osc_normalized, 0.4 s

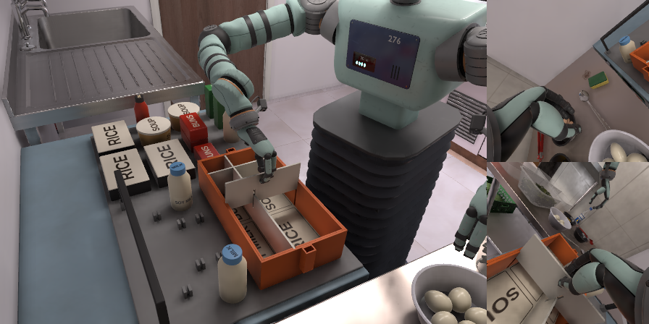R 478 4 134, 4 11 -99, 14 98 11, 0, tips 14 37 103, 18 46 105, 4 46 105. L 459 403 250, 0 0 -100, -100 -9 0, 19, tips 13 -23 105, 18 -55 105, 3 -56 105. Base. Camera 937 476 649, -52 -62 -59, -77 64 0

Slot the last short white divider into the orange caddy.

[0.003, -0.002, -0.083, 0.000, 0.000, 0.000, 1.00, 0.000, 0.000, 0.000, 0.000, 0.000, 0.000, 0.000, 0.000, 0.000, 0.000, 0.000, 0.000, 0.000, 0.000, 0.000, 0.52, 0.000, 0.000, 0.000, 0.000, 0.000, 0.000, 0.000, 0.000, 0.000, 0.000, 0.000, 0.000]
